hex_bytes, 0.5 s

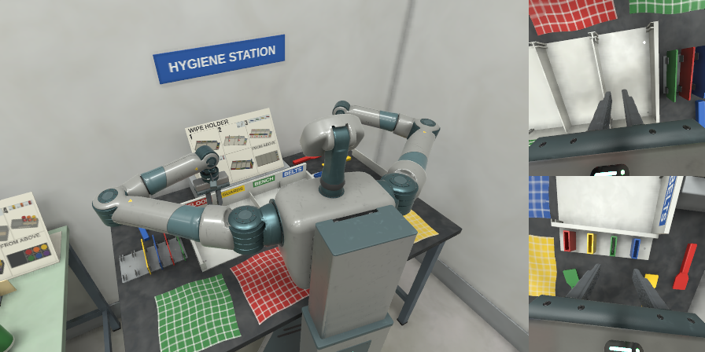R 314 836 1232, -1 100 0, -41 0 91, 72. L -228 849 911, 0 100 0, -89 0 -45, 24. Base. Camera 982, -2 60 80, 100 4 0

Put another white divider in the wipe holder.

4F48AC84C7F47F4C95820800800800800800800D05800800800
